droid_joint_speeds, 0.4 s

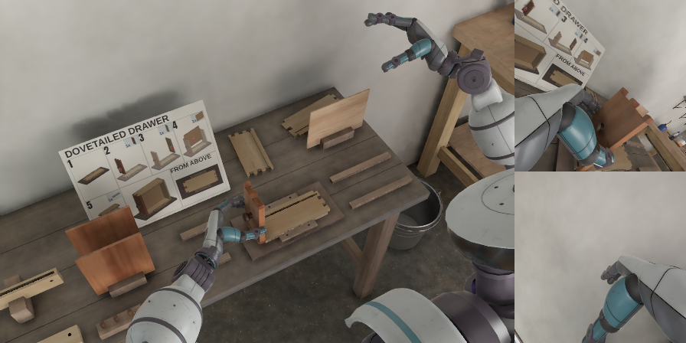R joints 50 38 2 116 81 -35 53, 742 -237 470, 29 96 2, 91 -28 32, 119, tips 21 -14 152, 30 130 154, 6 130 155. L joints 76 71 -82 109 28 16 116, 647 192 107, 0 -97 -25, -100 0 -1, 84, tips 21 -7 153, 29 -111 154, 5 -111 154. Torso joints 451. Base. Camera -43 493 1266, 56 -26 -79, -46 -89 -3

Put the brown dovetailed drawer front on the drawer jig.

[0.00, 0.00, 0.00, 0.00, 0.00, 0.00, 0.00, 0.00, 0.000, 0.000, 0.000, 0.000, 0.000, 0.000, 0.000, 0.000, 0.000, -0.04, -0.02, 0.01, -0.03, 0.01, 0.02, -0.03, 0.42, 0.000, 0.000, 0.000, 0.000, 0.000, 0.000, 0.000, 0.000, 0.000, 0.000, 0.000, 0.000, 0.000]
